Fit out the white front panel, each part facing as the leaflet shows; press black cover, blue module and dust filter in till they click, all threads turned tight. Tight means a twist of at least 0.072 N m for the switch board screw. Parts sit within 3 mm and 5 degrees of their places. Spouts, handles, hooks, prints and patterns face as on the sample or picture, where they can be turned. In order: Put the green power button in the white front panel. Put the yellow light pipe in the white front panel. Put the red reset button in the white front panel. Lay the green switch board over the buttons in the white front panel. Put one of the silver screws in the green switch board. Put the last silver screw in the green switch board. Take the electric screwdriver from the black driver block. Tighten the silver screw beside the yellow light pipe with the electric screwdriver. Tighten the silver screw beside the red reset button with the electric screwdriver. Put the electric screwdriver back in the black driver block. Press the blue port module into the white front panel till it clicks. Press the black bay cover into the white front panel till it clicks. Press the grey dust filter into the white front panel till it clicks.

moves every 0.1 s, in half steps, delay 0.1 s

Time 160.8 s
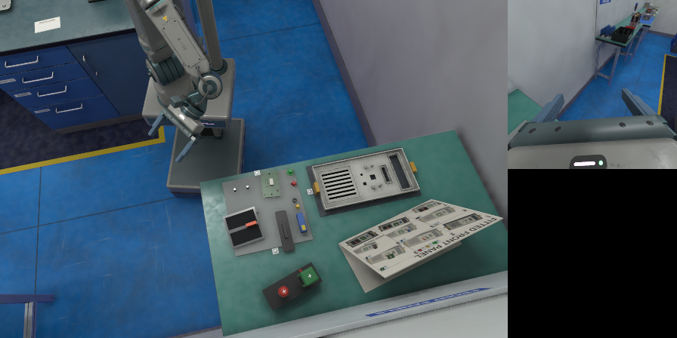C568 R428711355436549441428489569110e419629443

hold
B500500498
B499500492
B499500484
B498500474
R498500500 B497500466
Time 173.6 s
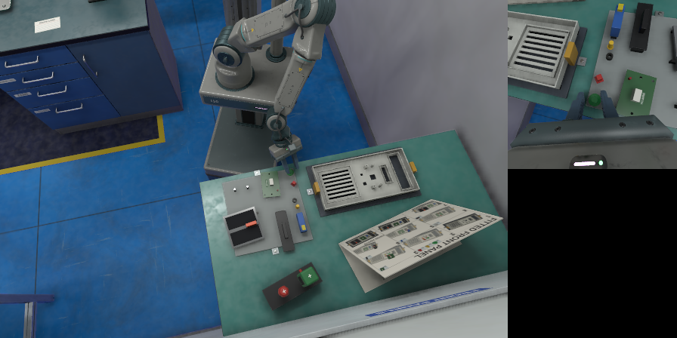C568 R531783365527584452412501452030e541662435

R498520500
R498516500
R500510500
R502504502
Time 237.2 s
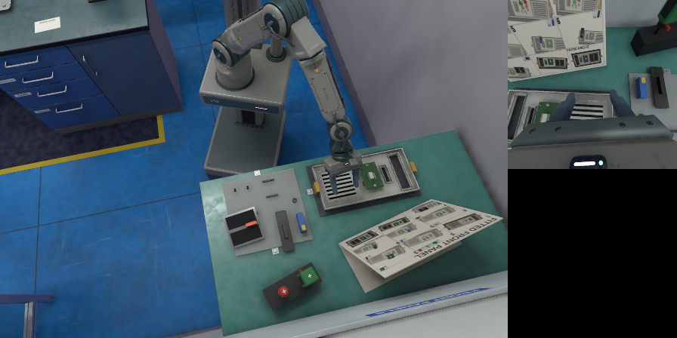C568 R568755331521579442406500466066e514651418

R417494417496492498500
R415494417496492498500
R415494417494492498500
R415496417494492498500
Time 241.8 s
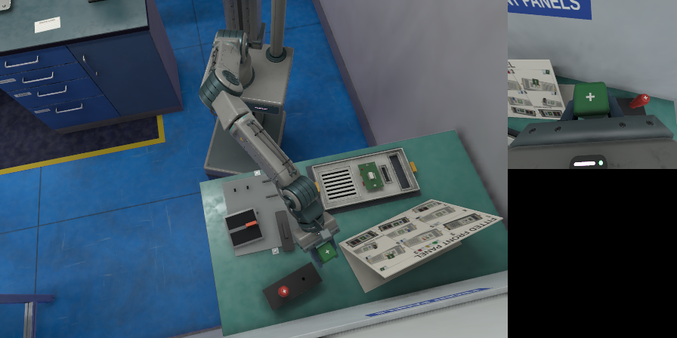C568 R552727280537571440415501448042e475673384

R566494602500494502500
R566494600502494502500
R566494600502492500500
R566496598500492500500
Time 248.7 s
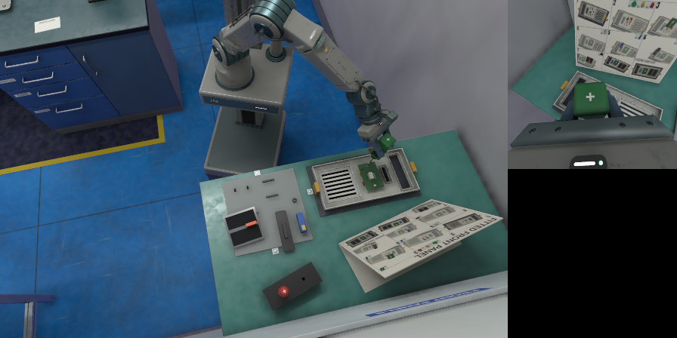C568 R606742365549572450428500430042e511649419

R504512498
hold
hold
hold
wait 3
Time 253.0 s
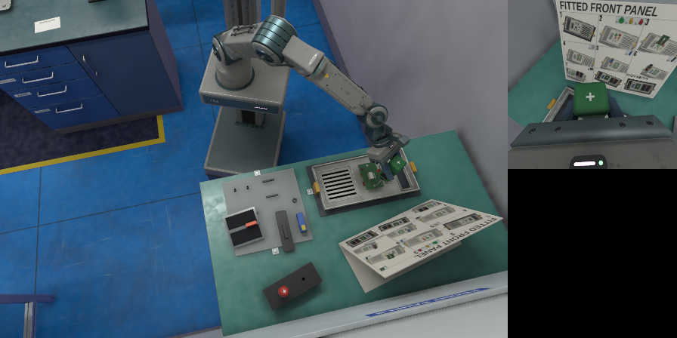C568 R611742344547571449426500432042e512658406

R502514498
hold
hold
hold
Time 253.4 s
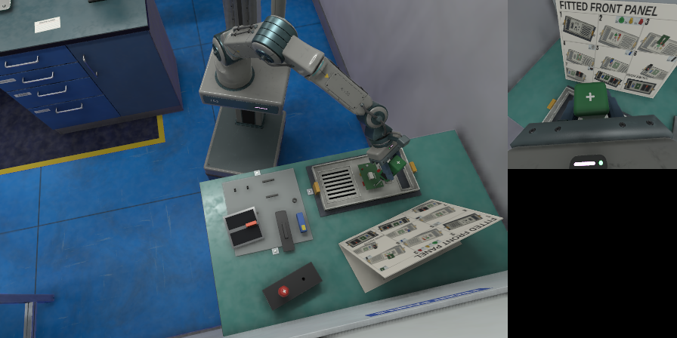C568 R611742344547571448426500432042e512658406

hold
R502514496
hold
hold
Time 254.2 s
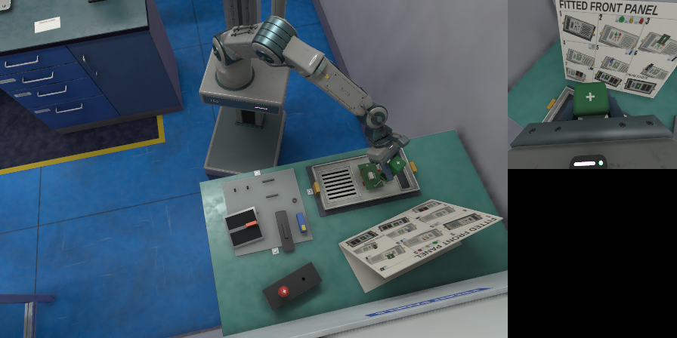C568 R611742344547572449426500432042e512658406

R502512498
hold
R502512498
hold
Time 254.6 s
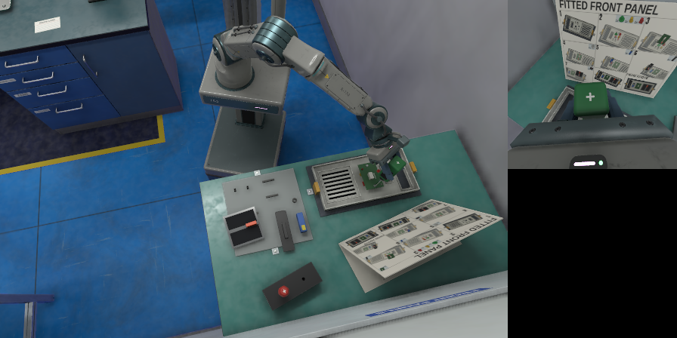C568 R611742344547571449426500432042e512658406

R502512498
hold
hold
hold
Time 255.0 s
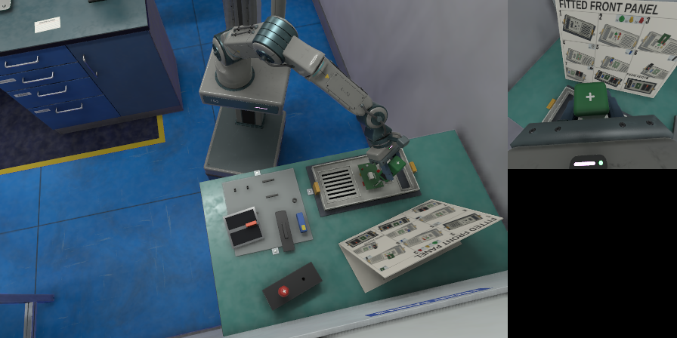C568 R611743344547571448426500432042e512658406

hold
hold
hold
hold
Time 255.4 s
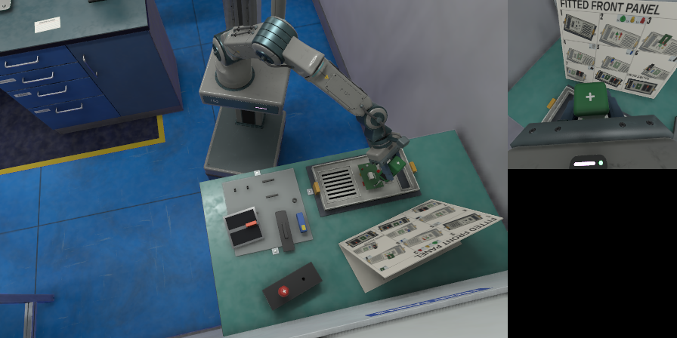C568 R611743344548571449427500431042e512658406

hold
R502512498500504500500
hold
hold
hold
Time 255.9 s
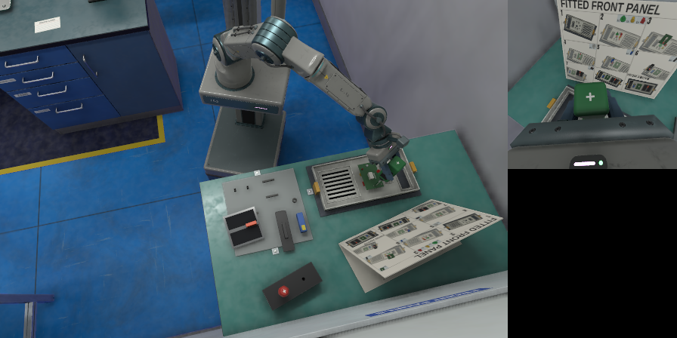C568 R611743345548571449427500431042e512658406

hold
R502494496
R500472496
R493434490500504500500
R479398479498508498500
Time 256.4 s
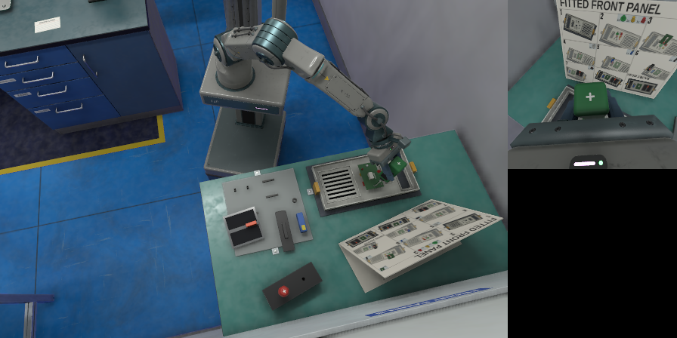C568 R611737343547572449426500432042e510657406

R458416460500508498500
R442448433500508498500
R427474418500506500500
R423484416500506500500
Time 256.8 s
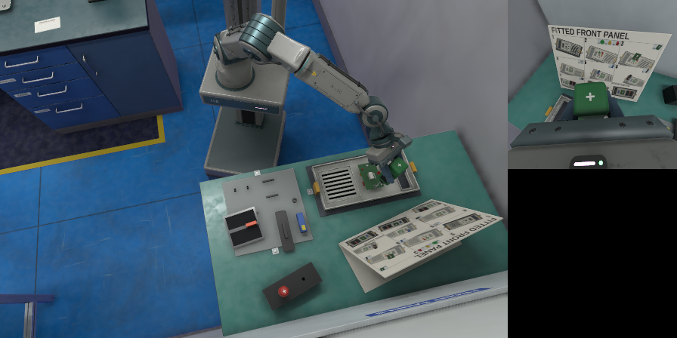C568 R600725331545571446423501436042e500655404

R423494414500506500500
R425494414498506498500
R425494416498506498500
R425494416500506500500
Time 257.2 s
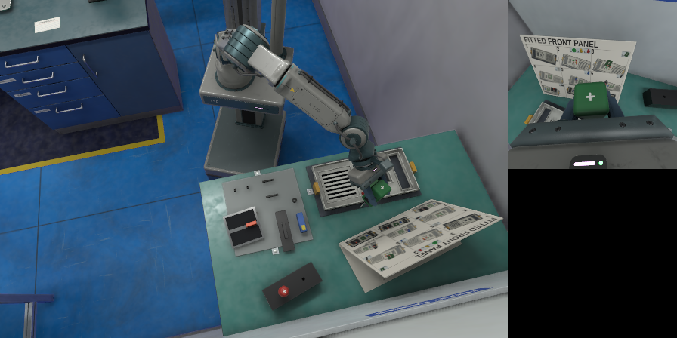C568 R585724314543571444420501440042e491658398

R425498416500506500500
R425498416500506500500
R423498418498508500500
R423500416500508500500
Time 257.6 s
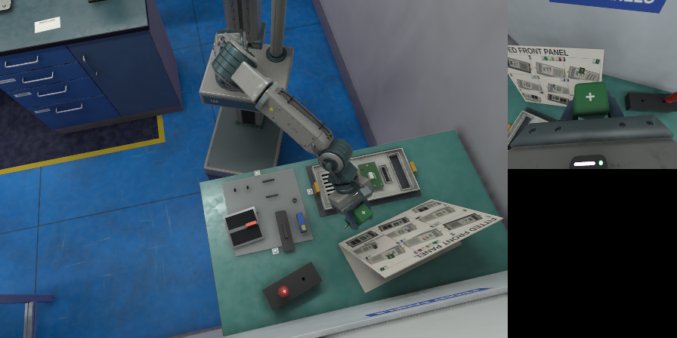C568 R570724296540571442418501443042e483665390

R423502416500508500500
R423502414500506500500
R423502416498506500500
R425502418498508500500
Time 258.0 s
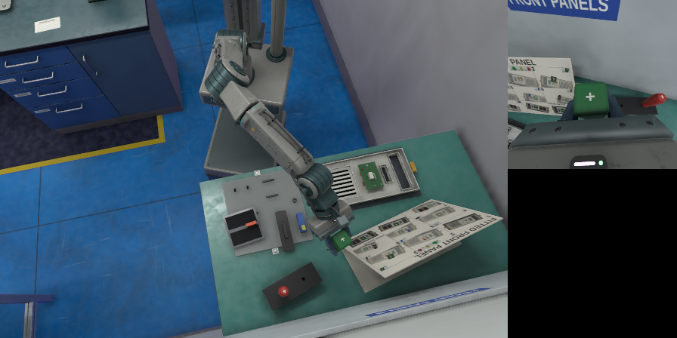C568 R554725278538571441415501447042e478675383

R427508420500508500500
R434514426500508500500e494578462
R447530443e488578467
R462542464498506500500e487554477
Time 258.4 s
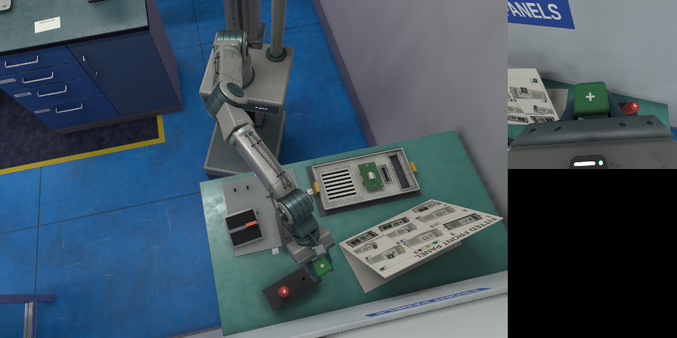C568 R541728263535571439413501451042e477690376

R483538485e491528488
R498528496e498510496
R500516500
R500506502
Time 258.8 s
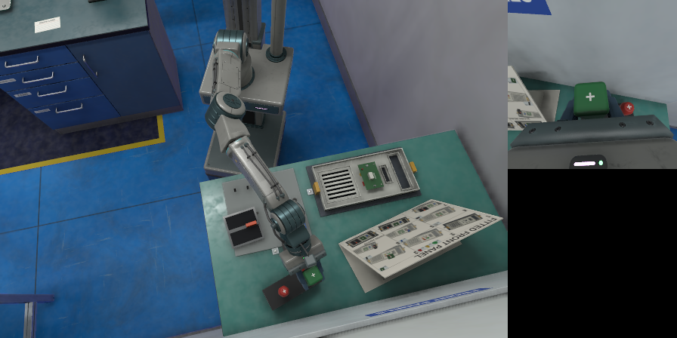C568 R539735261534571438412500453042e476694374

hold
R500498502
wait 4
R500502502
R498506502
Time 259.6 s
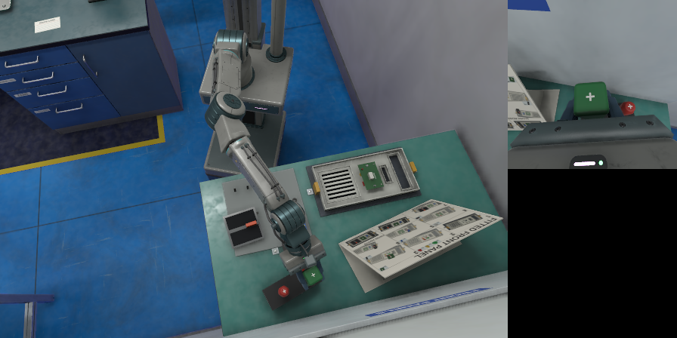C568 R539736261534571438412500453042e476694374

R498510502
R498510502
R500508502
R500506500
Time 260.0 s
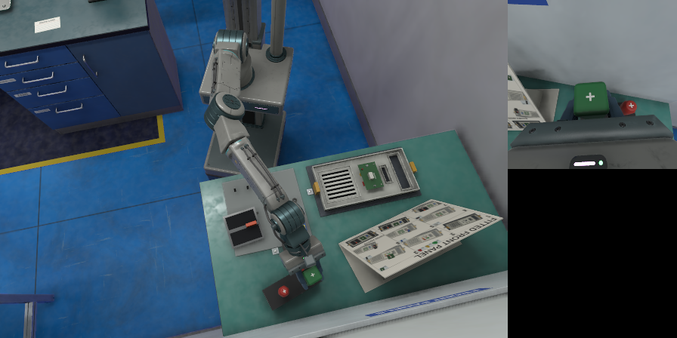C568 R539738261534571438412500453042e475694374

hold
R498500500
R498498502
hold
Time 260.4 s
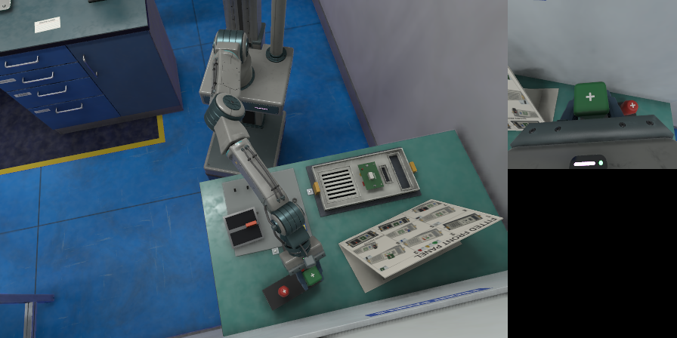C568 R539739261534571438412500453042e475694374

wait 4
R498496502
hold
hold
hold
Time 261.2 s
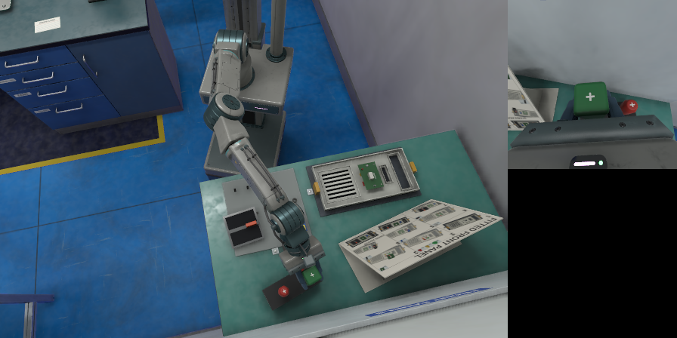C568 R539739261534571438412501453042e475694374

R500512500
R500528500
R500546500
R500566498
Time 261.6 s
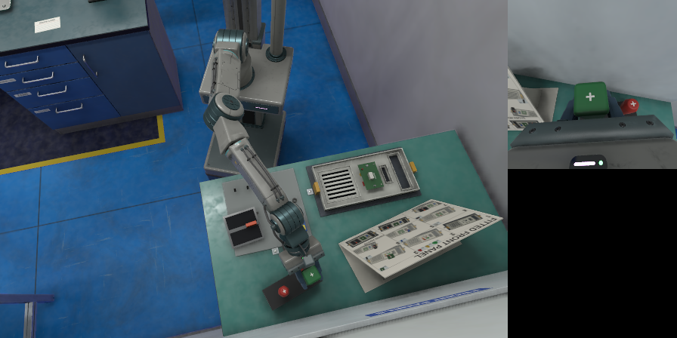C568 R539744261534571438412501453042e475696374

R500550500
R496532502
R496518502
R498510500
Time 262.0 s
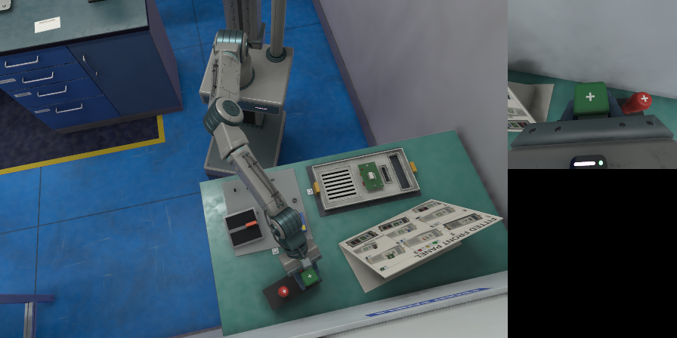C568 R539753261534571438412501453042e474699373

R498502500
hold
hold
R498500500500500500524
hold
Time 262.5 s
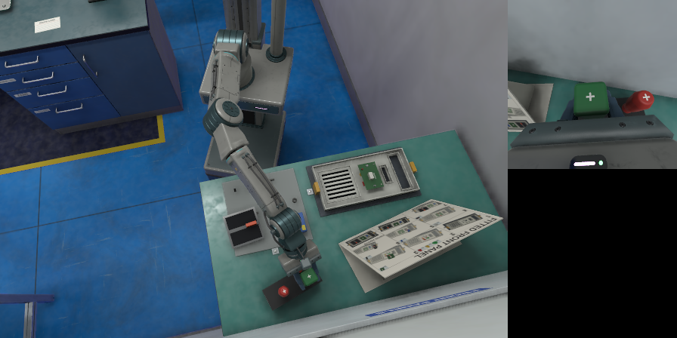C568 R539753261534571438412501453045e474699373

hold
hold
R499500510
R491500525
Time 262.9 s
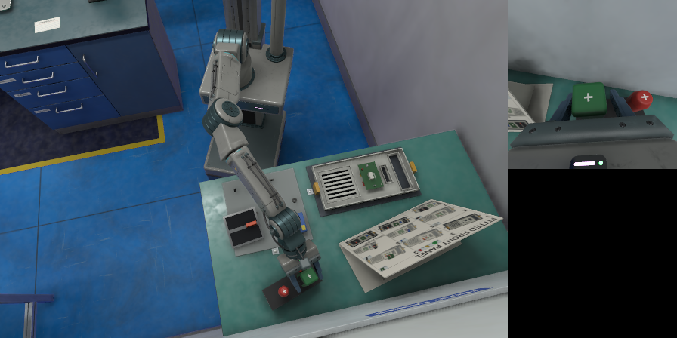C568 R539753261534571438412501453066e473698373

R479498547
R464496570
R464488568
R478472539
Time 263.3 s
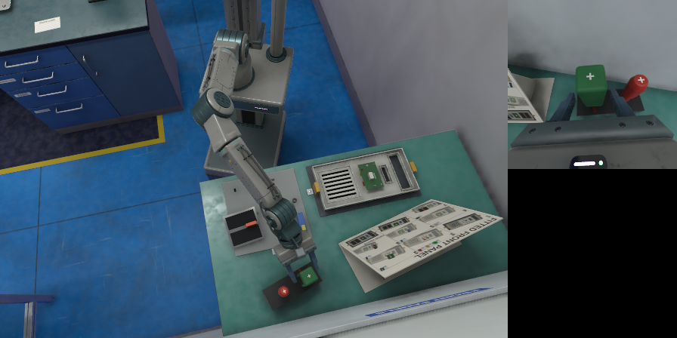C568 R533753272534571438412501453066e463684379

R495470510
R502484500
hold
hold
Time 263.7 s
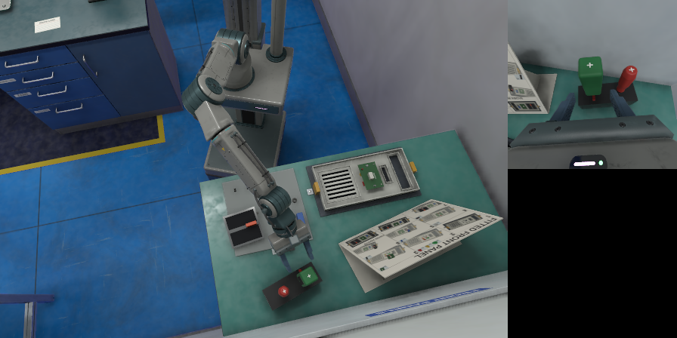C568 R532748275534571438412501453066e462682380

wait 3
R502502502
R508508506500500502500
R519516511500498504500
R531524516500498504500
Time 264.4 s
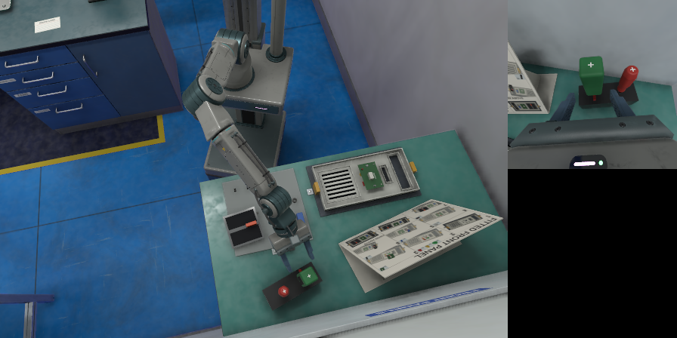C568 R533749275533571438412500453066e464682380

R537532522500498506500
R542536528498498508500e554480505
R546542533498498508500e565476510
R548544537498498508500e571476512
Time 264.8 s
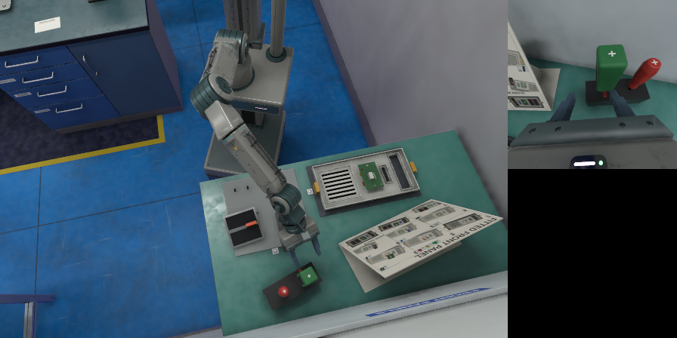C568 R541756280531572438413496451066e474678381

R545544541501498510500e573478516
R541538544499498510500
R535534546498498508500e578472527
R529526546498500506500e580470533
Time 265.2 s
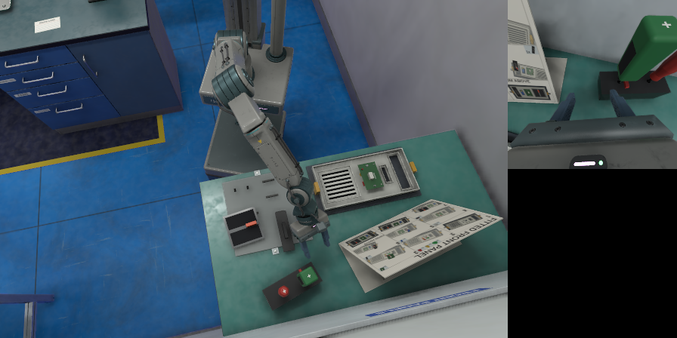C568 R549765289527574438414490450066e489673385

R521518547498500506500e581468541
R515508547e577468548
R507498546500502504500e573466554
R497490546500506502500e568468558
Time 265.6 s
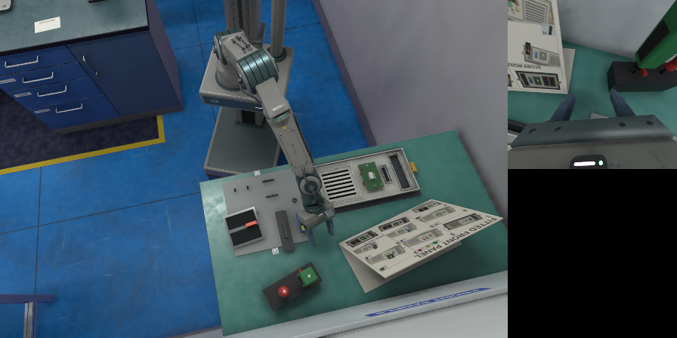C568 R553768298525574437414487450066e506667395

R489486547502508500500e562468560
R479488549506510500500e556474561
R469492552508512498500e552474561
R463496554510514497500e548478559
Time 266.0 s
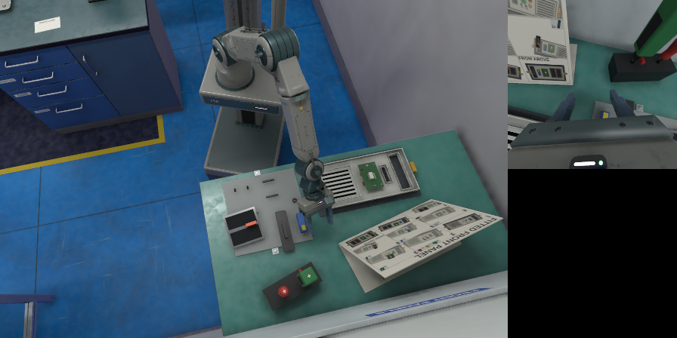C568 R550765308521575438412487455066e517660407

R461492552508516498500e544480560
R461488550508518496500e535482556
R461484546508518494500e529484554
R462480542508516494500e525486551
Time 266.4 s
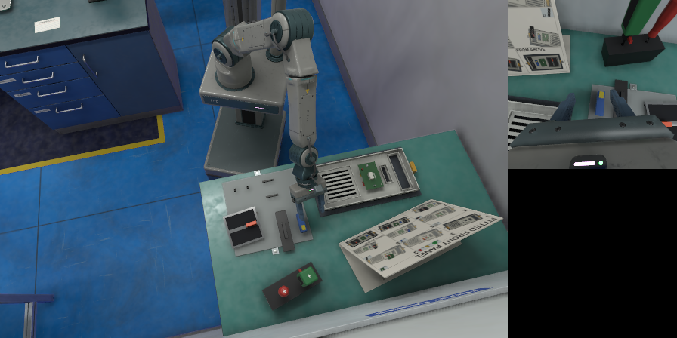C568 R542762318516578440407492465066e525656419

R466480536506516494500e519486545
R472480532506514494500e514488537
R475484525504512496500e512490531
R481486521504510496500e510494525
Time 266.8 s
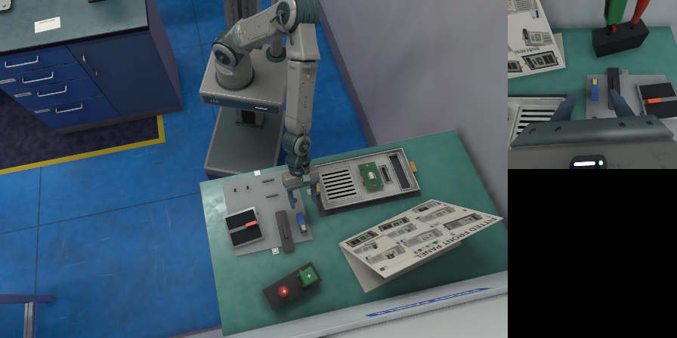C568 R535758326514580441403498475066e528654428

R487490515502508496500e507496518
R492494508
hold
hold
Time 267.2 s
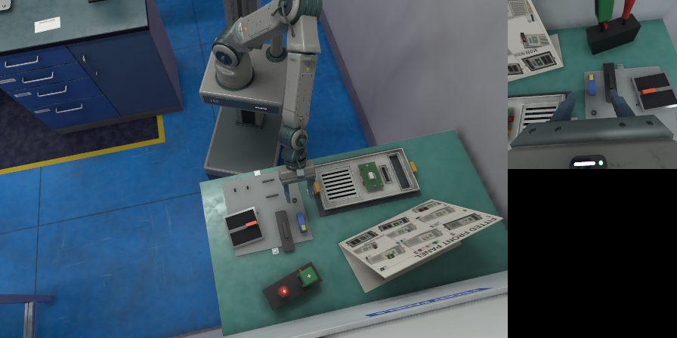C568 R533756328513580441402501479066e528653430

hold
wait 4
R503506486500502500474
R508512469
R517526445
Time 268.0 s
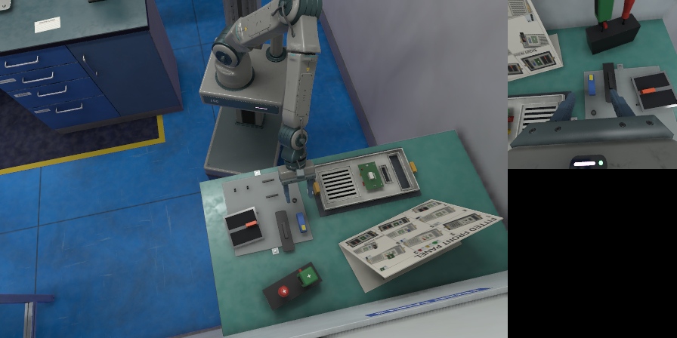C568 R533757326512580441402500480045e530655428

R522538431
R519562441
R512578461500500500500
R505570484e514546463
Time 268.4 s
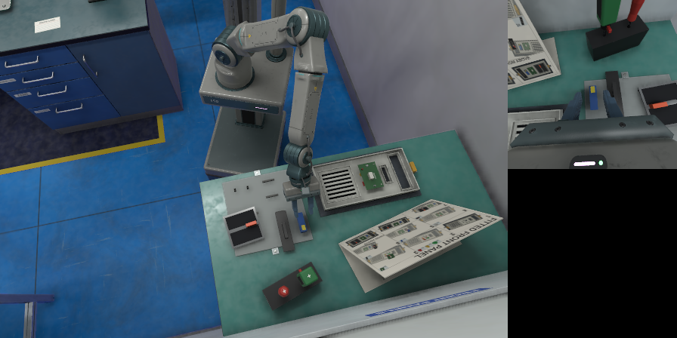C568 R537767315512580442402500480040e535667417

R502550494500500500500
R502530500
R500520500
R500510500
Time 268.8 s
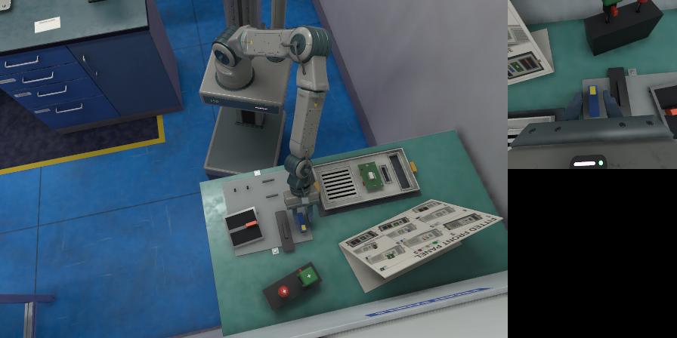C568 R538777313512580442402500480040e537672413

R500504502
hold
hold
hold
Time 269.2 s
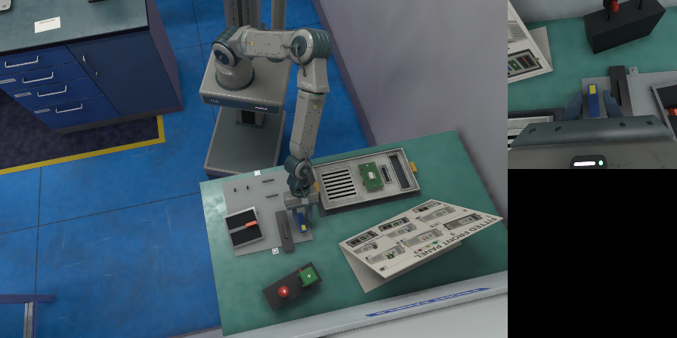C568 R538778313512580442402500480040e537673413

R500500500
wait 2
R498510498
R498518498498500500500
R498526498
R500524500
R500520500
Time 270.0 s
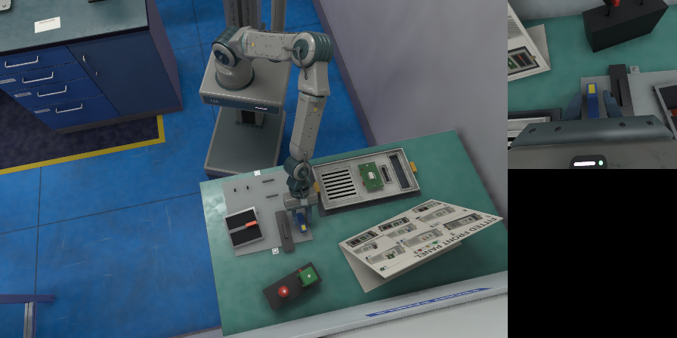C568 R537782313512580441402500480040e540677412

R500512500
R500506502
R500504502
hold
